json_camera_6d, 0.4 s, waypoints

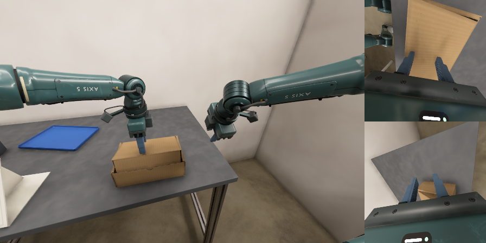R 110 45 501, -10 50 86, 18 86 -48, 36. L -142 83 483, 1 86 50, -21 -49 85, 51. Base. Head -11 30. Camera 451, 0 -86 -50
{"right": {"position": [0.110, 0.045, 0.501], "rotation": [0.978, -0.111, 0.176, 0.183, 0.857, -0.481], "gripper": 0.036}, "left": {"position": [-0.142, 0.083, 0.483], "rotation": [-0.978, 0.111, -0.176, -0.208, -0.492, 0.845], "gripper": 0.051}, "base": [0.000, 0.000, 0.000], "head": [-0.200, 0.527]}

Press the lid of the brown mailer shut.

{"right": {"position": [0.110, 0.045, 0.501], "rotation": [0.978, -0.111, 0.176, 0.183, 0.858, -0.481], "gripper": 0.036}, "left": {"position": [-0.142, 0.122, 0.503], "rotation": [-0.978, 0.109, -0.178, -0.208, -0.491, 0.846], "gripper": 0.050}, "base": [0.000, 0.000, 0.000], "head": [-0.200, 0.527]}
